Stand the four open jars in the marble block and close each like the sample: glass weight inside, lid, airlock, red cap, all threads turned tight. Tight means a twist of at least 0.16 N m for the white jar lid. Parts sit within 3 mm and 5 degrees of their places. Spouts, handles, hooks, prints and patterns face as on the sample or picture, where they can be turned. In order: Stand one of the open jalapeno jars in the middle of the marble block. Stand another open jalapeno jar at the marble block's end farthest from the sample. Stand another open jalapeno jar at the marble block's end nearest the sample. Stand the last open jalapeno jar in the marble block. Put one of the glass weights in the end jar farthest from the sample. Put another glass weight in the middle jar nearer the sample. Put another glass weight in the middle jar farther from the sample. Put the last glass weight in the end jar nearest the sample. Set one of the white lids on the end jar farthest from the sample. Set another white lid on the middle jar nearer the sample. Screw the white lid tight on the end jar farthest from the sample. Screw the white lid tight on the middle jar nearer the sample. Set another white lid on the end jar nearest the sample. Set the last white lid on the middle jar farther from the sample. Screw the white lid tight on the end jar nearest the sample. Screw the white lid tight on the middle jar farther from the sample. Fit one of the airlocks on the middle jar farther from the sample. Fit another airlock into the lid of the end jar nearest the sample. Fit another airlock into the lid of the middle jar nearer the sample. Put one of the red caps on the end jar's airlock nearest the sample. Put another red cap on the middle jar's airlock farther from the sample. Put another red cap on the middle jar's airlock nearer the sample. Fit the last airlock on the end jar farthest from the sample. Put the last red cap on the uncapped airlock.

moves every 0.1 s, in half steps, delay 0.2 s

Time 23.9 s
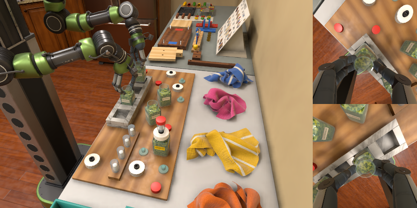C538 R462633445500600499431499427036t500473645i512526646m488526646e369580403 L474625488499600501550502414036t500526645i512473646m488472646e380578511

hold
L498504500
L498508498
L498512498
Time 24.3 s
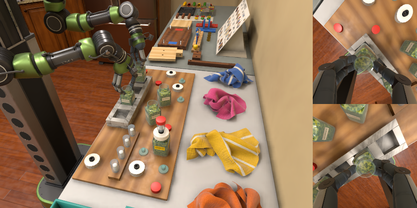C538 R462633445500600499431499427036t500473645i512526647m488526646e369580403 L474626488498600500550501413036t500526645i512473646m488472646e380578511

L498512498
L498512498
L498514498
L498496500
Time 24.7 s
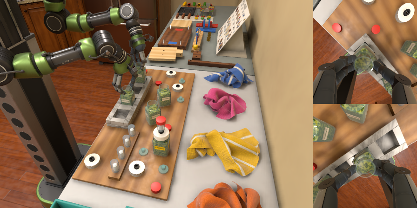C538 R462633445500600499431499427036t500473645i512526647m488526646e369580403 L474627488498600500549501413036t500526645i512473646m488472646e380578511

hold
L498496500
hold
hold
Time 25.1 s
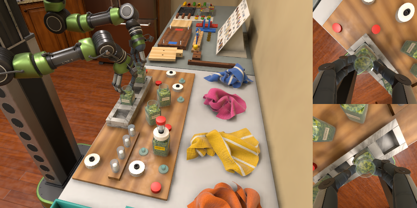C538 R462633445500600499431499427036t500473645i512526647m488526646e369580403 L474627488498600500549501413036t500526645i512473646m488472646e381578511

hold
L496490499
L496484499
L498482498
hold
